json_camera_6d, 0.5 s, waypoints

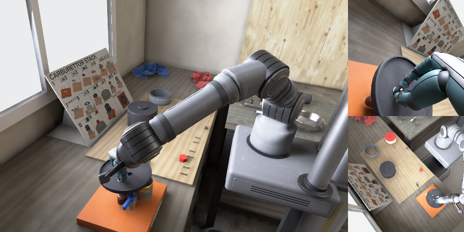R -138 154 644, -5 82 57, -54 -50 68, 2, tips 11 28 104, 13 49 105, 5 38 53. Base. Camera 1430, 9 -87 -49
{"arm": {"position": [-0.138, 0.154, 0.644], "rotation": [-0.841, 0.273, -0.467, -0.539, -0.504, 0.675], "gripper": 0.002, "thumb": [0.011, 0.028, 0.104], "index": [0.013, 0.049, 0.105], "middle": [0.005, 0.038, 0.053]}, "base": [0.000, 0.000, 0.000]}

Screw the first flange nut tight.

{"arm": {"position": [-0.138, 0.154, 0.644], "rotation": [-0.859, 0.258, -0.442, -0.509, -0.511, 0.692], "gripper": 0.000, "thumb": [0.018, 0.044, 0.099], "index": [0.015, 0.035, 0.100], "middle": [0.005, 0.038, 0.053]}, "base": [0.000, 0.000, 0.000]}
